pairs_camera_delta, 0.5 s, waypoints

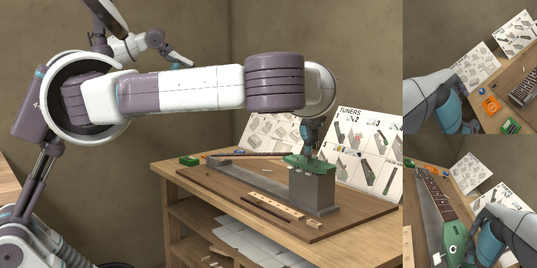R 355 72 1368, 4 98 21, 33 -21 92, 3, tips 24 42 133, 27 75 136, 9 54 92. L -74 -215 1881, 4 97 23, -94 12 -33, 42, tips 22 -16 147, 21 -101 148, 9 -55 93. Base. Camera 566, -4 -97 -23

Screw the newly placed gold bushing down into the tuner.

R: position x=+0 y=+0 z=+2 rotation rx=+0.1 ry=-11.5 rz=-2.1 grip=-2 thumb thumb_x=+0 thumb_y=+2 thumb_z=+0 index index_x=+1 index_y=-7 index_z=+0 middle middle_x=+0 middle_y=+0 middle_z=+0 | L: position x=+0 y=+0 z=+0 thumb thumb_x=-1 thumb_y=-1 thumb_z=+0 index index_x=+0 index_y=+0 index_z=+0 middle middle_x=+0 middle_y=+0 middle_z=-1 | base forward=+0 left=+0 turn_left=+0.0
